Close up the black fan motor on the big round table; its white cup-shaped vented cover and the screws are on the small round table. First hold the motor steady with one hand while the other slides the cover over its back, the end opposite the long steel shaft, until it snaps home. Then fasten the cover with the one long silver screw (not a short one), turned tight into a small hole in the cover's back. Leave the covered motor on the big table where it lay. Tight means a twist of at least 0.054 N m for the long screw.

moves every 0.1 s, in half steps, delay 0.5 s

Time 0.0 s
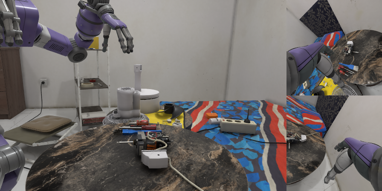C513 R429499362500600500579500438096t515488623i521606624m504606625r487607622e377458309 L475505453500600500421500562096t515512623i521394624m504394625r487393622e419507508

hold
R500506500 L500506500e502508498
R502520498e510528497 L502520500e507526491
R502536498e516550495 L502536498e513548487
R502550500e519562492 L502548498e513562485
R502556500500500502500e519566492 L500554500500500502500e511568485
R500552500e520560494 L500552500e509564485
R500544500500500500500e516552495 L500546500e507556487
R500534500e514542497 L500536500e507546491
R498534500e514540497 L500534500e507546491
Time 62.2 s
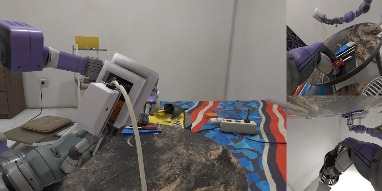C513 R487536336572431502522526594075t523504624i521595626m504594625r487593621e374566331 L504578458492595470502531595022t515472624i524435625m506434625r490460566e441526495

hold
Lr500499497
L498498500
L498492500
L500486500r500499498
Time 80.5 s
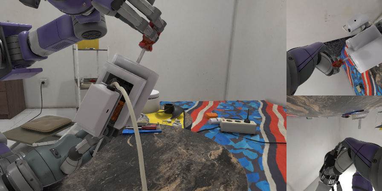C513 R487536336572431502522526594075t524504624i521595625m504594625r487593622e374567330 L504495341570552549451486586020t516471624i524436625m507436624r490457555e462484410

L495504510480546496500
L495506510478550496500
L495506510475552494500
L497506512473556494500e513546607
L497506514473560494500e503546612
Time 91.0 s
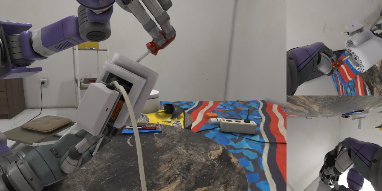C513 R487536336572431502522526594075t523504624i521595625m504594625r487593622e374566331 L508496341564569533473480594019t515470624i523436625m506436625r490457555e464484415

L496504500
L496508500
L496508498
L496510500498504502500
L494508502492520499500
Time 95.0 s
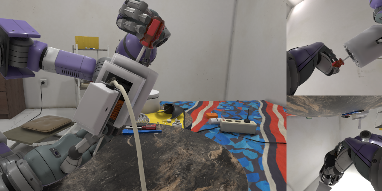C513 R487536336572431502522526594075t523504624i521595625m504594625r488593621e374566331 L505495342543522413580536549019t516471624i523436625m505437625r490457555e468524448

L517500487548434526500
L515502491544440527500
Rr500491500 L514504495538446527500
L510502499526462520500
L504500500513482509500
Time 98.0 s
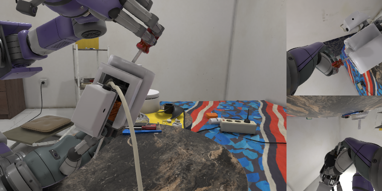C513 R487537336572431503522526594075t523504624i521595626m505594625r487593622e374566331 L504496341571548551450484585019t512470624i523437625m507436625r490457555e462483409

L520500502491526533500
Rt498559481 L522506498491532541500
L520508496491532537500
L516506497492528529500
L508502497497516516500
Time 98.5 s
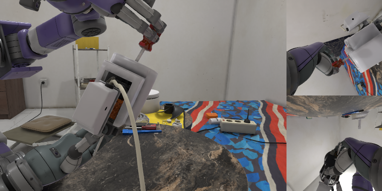C513 R487536336572430502522526594075t523504624i521595625m504594625r487593622e375566331 L505495341571551549453483586019t515470624i523436626m507436625r490457555e462482410

hold
Lt504485496i499509497
hold
L496498502498498496500
L484494505496484478500
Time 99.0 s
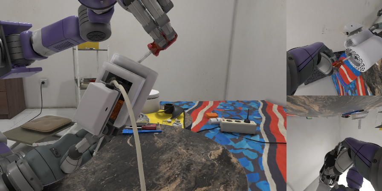C513 R487536336572431502522526594075t523504624i521595625m505594625r487593622e374566331 L510497340562573528481480596019t515470624i523436626m507436625r490457555e465485416

L473488510495470458500
L466488507496466450500t501485496m499506498
L468492505500470452500e491484487
L476496500503478466500
L484498499502486478500
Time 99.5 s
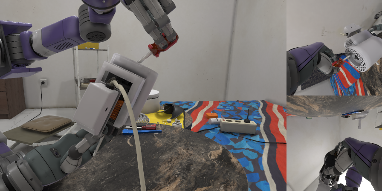C513 R487536336572431502522526594075t523504624i521595625m504594625r487593622e374566331 L510497340560576524486480597019t516471624i523436625m507437624r490457555e465485417

L492502501501492490500
L496504498502498496500
L496504498502500500500
L496506500
L496508500
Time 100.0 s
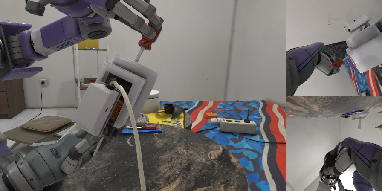C513 R487536336572431502522526594075t523504624i521595625m504594625r487593622e374567331 L503494342577549541456494589019t516471624i523436625m506437625r490457555e464483416

L498508498
L498506498
hold
hold
L500500502
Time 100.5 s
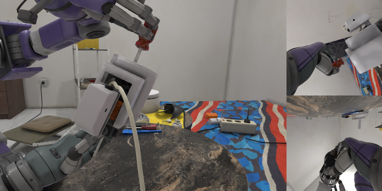C513 R487536336572431502522526594075t523504624i521595625m505594625r487593622e374567331 L502495342578545544453495588019t515471624i523436625m506437625r490457555e464483414

L500494502
L502492502
L502492502
hold
hold
Lt501485495
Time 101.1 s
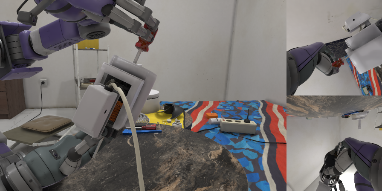C513 R487537336572431502522526594075t523504624i521595625m505594625r487593622e374567331 L502495342578545544452495588019t515471624i523436625m506437625r490457555e464483414

hold
hold
L500498498506502500500
Rm500480498r501490500 L500500498510502501500
L498502498508502501500
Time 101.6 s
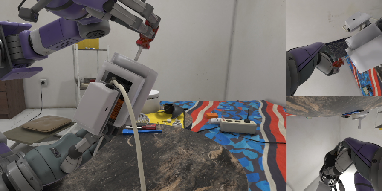C513 R487536336572430502522526594075t523504624i521595625m504594625r487593622e374566331 L503494342577545544453495588019t516471624i523436625m506437625r490457555e464483414

hold
L498502498500500500500
L498504498
L496504500
L496504500
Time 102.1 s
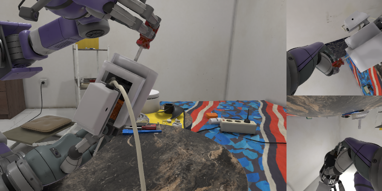C513 R487536336572431502522526594075t523504624i521595625m504594625r487593622e374567331 L503494342578543546454490588019t515471624i523436625m506437625r490457555e463482413

L498504500
hold
hold
hold
Le504514498
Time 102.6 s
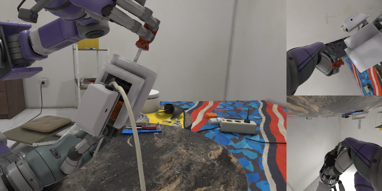C513 R487536336572431502522526594075t523504624i521595625m504594625r487593622e374567331 L502495342578543546454490588019t515471624i523436625m506437625r490457555e463483413

Le509538487
Re502498502 L498502498e509554483
Le506562479
Le502560474
Le498560474
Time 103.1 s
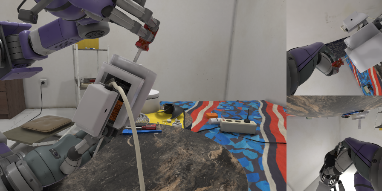C513 R487536336572431502522526594075t523504624i521595625m504594625r487593622e374567331 L502495342578543546454490588019t514471624i523436625m506437625r490457555e463483413

Le494560470
Le492556473
Le488554471
Le481554465
L496502502498506498500e486554481
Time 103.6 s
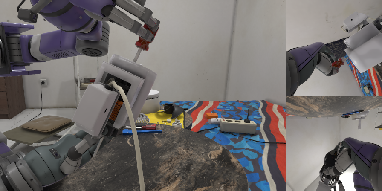C513 R487536336572431502522526594075t523504624i521595625m504594625r487593622e374566331 L502495341578543546454490588019t514471624i523436625m506436625r490457555e465496409

L496504506492524497500e503552516
L497502510485538493500
L497502510483544493500
L497504510481550493500
L497504512479552492500
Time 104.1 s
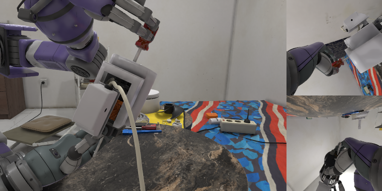C513 R487536336572431502522526594075t523504624i521595625m504594625r487593622e374566331 L502495341578543545454490588019t514471624i523436625m506436625r490457555e462511401

L497504512479556492500
L499506512479558492500t504485496
L501506512477562490500
L501508512475564490500
L503508512475564492500
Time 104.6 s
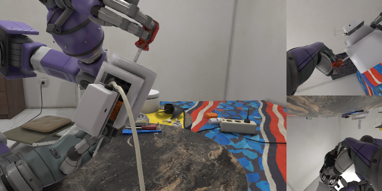C513 R487536336572431502522526594075t523504624i521595625m504594625r487593622e374566331 L502495342591542505491507599019t514471624i523436625m506436625r490457555e465524412

L507508513477562494500e485530541
L509508511475560492500e481542489
L509508507475558492500e483536461
L509508507477556492500
L506506505479552492500
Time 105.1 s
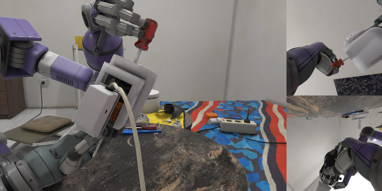C513 R487536336572431502522526594075t524504624i521595625m504594625r487593622e374566331 L502495343580528447547525585019t514471624i523436625m506436625r490457555e465537437

L508506503479550492500
L508506501481546493500
Rt496559481 L504504502486538495500
L500504500494520496500
hold
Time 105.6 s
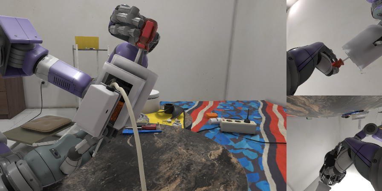C513 R487536336572431502522526594075t524504624i521595625m504594625r487593622e374566331 L503496344542508410584534542019t514471624i523436625m506437625r490457555e462544435

hold
L500500500
L502496500
L502492500
L502492502502498500500
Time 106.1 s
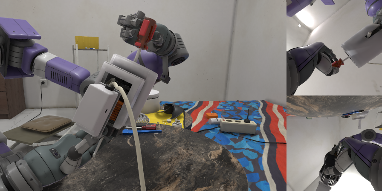C513 R487536336572431502522526594075t523504624i521595625m504594625r487593622e374566331 L503496344512494401594533510019t514471624i523436625m506437625r490457555e464536423

L500492500510480501500
L494490496520460504500
L489490493531446508500
L489492489537438509500
L491492483543436511500
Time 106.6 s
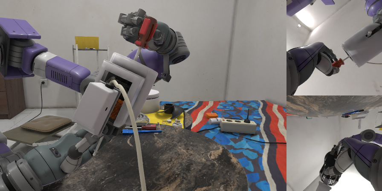C513 R487536336572430502522526594075t523504624i521595625m504594625r487593622e374566331 L503495344512495401594533510019t516471624i523436625m506437625r490457555e464535423

L492490479547434514500
L500494478552428520500
L512496477556420528500
L520498480555422532500
L521500486549428534500
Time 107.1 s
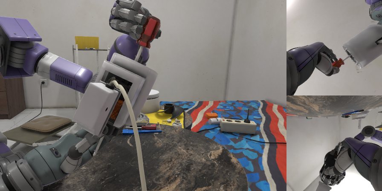C513 R487536336572430502522526594075t523504624i521595625m504594625r487593622e375566331 L503494342553522418577528557019t516471624i523436625m506437625r490457555e464538436

L518504495541440533500t501485496
L516504499532448529500
L510504501522464520500
hold
hold
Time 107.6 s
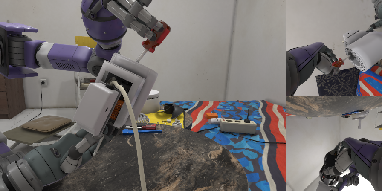C513 R487536336572430502522526594075t523504624i521595625m504594625r487593622e375566331 L507496339576563487518499598019t516471624i523436625m506437625r490457555e470514425

hold
L498498500500498496500
L488494503500486480500
L477490508501472462500
L470492506502468454500
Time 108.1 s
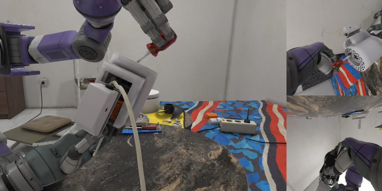C513 R487536336572431502522526594075t523504624i521595625m504594625r487593622e374566331 L509497340561575524487479597019t515471624i523436625m506437625r490457555e465499408

L472494502502470456500
L478496500503478466500
L484498499502488478500
L492500501501494490500
Rt495559481m501480498 L496502500
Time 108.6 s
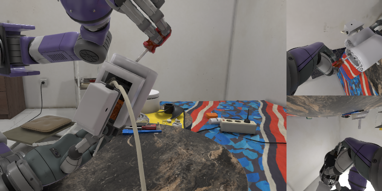C513 R487536336572431502522526594075t523504624i521595625m504594625r487593622e374566331 L507496341569565531474482595019t515471624i523436625m506437625r490457555e465500408

L498504500
L498504500
L498506500
L496506500500504500500
L496504502494518498500
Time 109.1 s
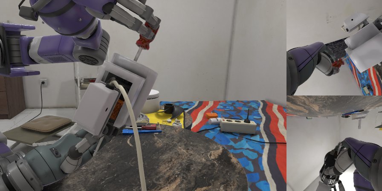C513 R487536336572431502522526594075t523504624i521595625m504594625r487593622e374566331 L503494342577544545454490588019t515471624i523436625m506437625r490457555e464502406

L496502506488536495500
L495504510483546493500
L495504510481550493500
L497504510479552494500
L497504512479554494500
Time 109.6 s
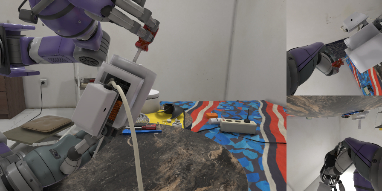C513 R487536336572431502522526594075t522504624i521595625m504594625r487593621e374566331 L502495342578544545455491589019t514471624i523436625m506437625r490457555e465503406

Rt498559481 L499506512479558492500
L499508512477560492500e493534611
L499508512477562492500e487522607
L499508512477564492500e484510596
L503508510479554494500
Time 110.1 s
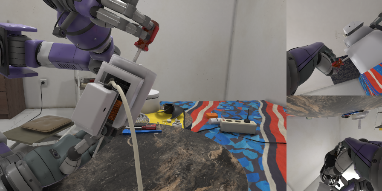C513 R487536336572431503522526594075t522504624i521595625m505595625r487594621e374566331 L502495342591542497499509600019t514471624i523436625m506437625r490457555e470513426

L507508509482544495500e489512537
L507506507484538495500e490540503
L508506505484542495500e491570465
L508508505481550493500
L511504507477554492500
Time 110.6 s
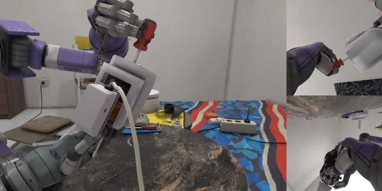C513 R487537336572431503522526594075t522504624i521595625m505595625r488594621e374566331 L501496343579530446548524584019t513471624i523437625m506436625r490457555e468520453

L508502505477552492500
L506502504477548492500
L508502503479546494500t504485496
L506498502486532495500
L502492502
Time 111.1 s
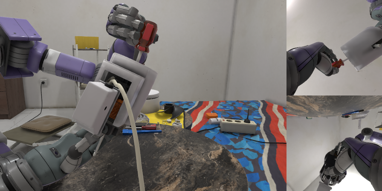C513 R487536336572431502522526594075t522504624i521595625m505594625r487593621e374566331 L503497344547513412581533548019t514471624i523437625m506436625r490457555e466532451

L502488502
L502488502
L500490500508486501500
L496492498518466505500e497514562
L492492495529448506500e499502588
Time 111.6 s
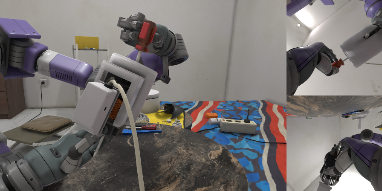C513 R487536336572430502522526594075t522504624i521595625m504594625r487593621e374566331 L503497344511496401594533509019t514471624i523437625m506437625r490457555e466532431

L487492489537438509500e506466594
Rt499559481m500480498 L489492487539440511500
L493492487537444511500
L497494486535448511500
L503496482541444517500
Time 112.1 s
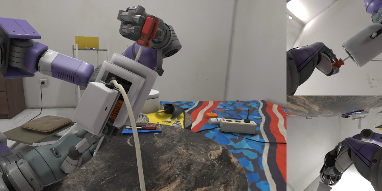C513 R487536336572431502522526594075t522504624i521595625m505594625r487593621e375566331 L504495344528506404590533529019t515471624i523437625m506437625r490457555e467532436

L510496477550432524500
L516498479555424530500
L521500484551426532500
L519502492541436531500
L516504497534446529500
